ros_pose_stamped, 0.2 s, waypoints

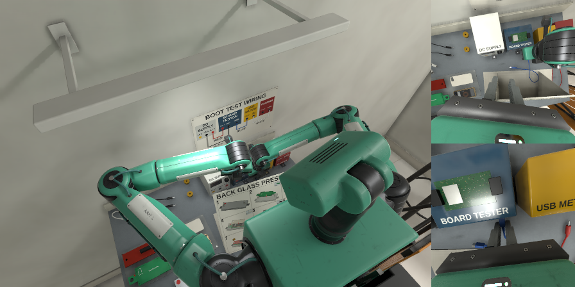R 489 -124 45, 7 -1 -100, 1 -100 1, 11. L 419 32 282, 25 -9 -96, -35 -94 0, 26. Base. Camera -43 288 1108, 59 -24 -77, -43 -90 -5
right_pose: {position: {x: 0.4887, y: -0.1237, z: 0.0453}, orientation: {x: 0.999, y: 0.006, z: 0.037, w: 0.004}}
right_gripper: {position: 0.0112}
left_pose: {position: {x: 0.4189, y: 0.0316, z: 0.2818}, orientation: {x: 0.975, y: -0.174, z: 0.133, w: 0.023}}
left_gripper: {position: 0.0255}
base: {forward: 0.0000, left: 0.0000, turn_left: 0.000}

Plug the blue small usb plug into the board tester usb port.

right_pose: {position: {x: 0.4917, y: -0.1248, z: 0.0473}, orientation: {x: 0.999, y: 0.013, z: 0.040, w: 0.001}}
right_gripper: {position: 0.0000}
left_pose: {position: {x: 0.4193, y: 0.0322, z: 0.2818}, orientation: {x: 0.975, y: -0.174, z: 0.133, w: 0.023}}
base: {forward: 0.0000, left: 0.0002, turn_left: 0.001}
